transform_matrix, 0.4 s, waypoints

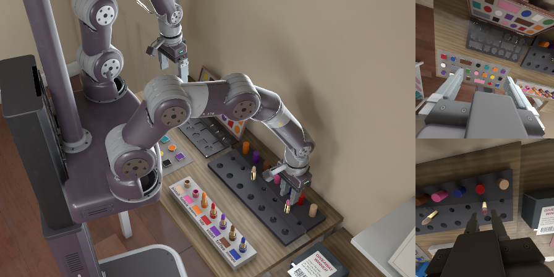R 499 -205 94, -1 0 -100, 28 -96 -1, 30. L 294 275 254, 1 0 -100, 35 -94 0, 94. Base. Camera -28 -1000 1260, 23 67 -71, 94 -33 -1
right matrix: 0.960 0.279 -0.013 0.499 0.279 -0.960 0.003 -0.205 -0.012 -0.006 -1.000 0.094; gripper: 0.030
left matrix: 0.938 0.346 0.006 0.294 0.346 -0.938 0.001 0.275 0.006 0.001 -1.000 0.254; gripper: 0.094
base: 0.000 0.000 0.000

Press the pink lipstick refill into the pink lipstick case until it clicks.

right matrix: 0.960 0.279 -0.008 0.499 0.279 -0.960 0.001 -0.205 -0.008 -0.004 -1.000 0.075
left matrix: 0.938 0.347 0.006 0.294 0.347 -0.938 0.001 0.275 0.006 0.001 -1.000 0.254
